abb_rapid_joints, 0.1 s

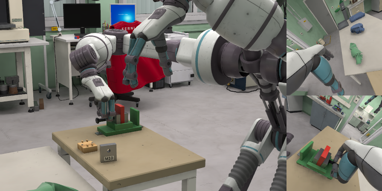R joints -28 100 65 116 120 -61 -42, 595 -337 49, -5 2 -100, 33 94 0, 0, tips 24 44 133, 27 70 135, 9 55 79. L joints 133 32 -64 87 65 -98 48, 859 109 319, 0 0 -100, -100 0 0, 119, tips 22 14 152, 30 -130 154, 6 -130 154. Torso joints 287. Camera 1656 807 524, -72 -65 -24, -67 74 0
T_ROB_R: MoveAbsJ [-28.4,99.6,64.9,115.9,120.2,-61.4,-42.1], vmax, fine, tool0;
T_ROB_R: g_MoveTo 0.0;
T_ROB_R: Set_thumb [24.3,44.1,133.2];
T_ROB_R: Set_index [27.4,69.8,135.5];
T_ROB_R: Set_middle [8.6,54.8,79.1];
T_ROB_L: MoveAbsJ [133.3,31.7,-63.7,87.2,64.6,-97.7,48.0], vmax, fine, tool0;
T_ROB_L: g_MoveTo 119.0;
T_ROB_L: Set_thumb [21.5,13.6,151.9];
T_ROB_L: Set_index [29.9,-129.6,153.6];
T_ROB_L: Set_middle [5.8,-130.1,154.5];
Set_torso [287.0];

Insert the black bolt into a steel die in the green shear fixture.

T_ROB_R: MoveAbsJ [-28.1,98.8,64.8,117.2,119.8,-61.4,-41.3], vmax, fine, tool0;
T_ROB_R: Set_thumb [25.1,48.2,131.7];
T_ROB_R: Set_index [28.2,65.2,133.1];
T_ROB_R: Set_middle [8.6,54.3,79.3];
